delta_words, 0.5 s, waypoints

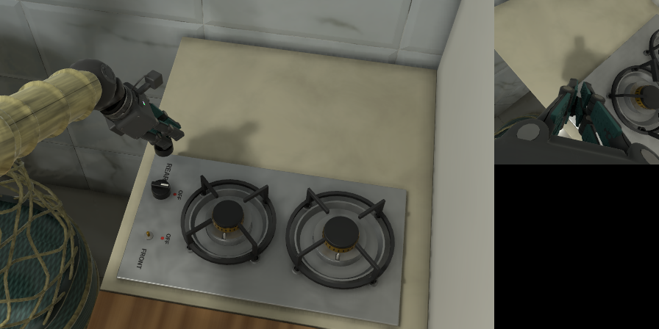R -158 1064 788, 47 86 19, 38 0 -93, 9. Camera 1156, 0 83 56, 100 0 0

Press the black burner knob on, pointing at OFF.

R left 15 down 2 near 133 cw 25 close 9
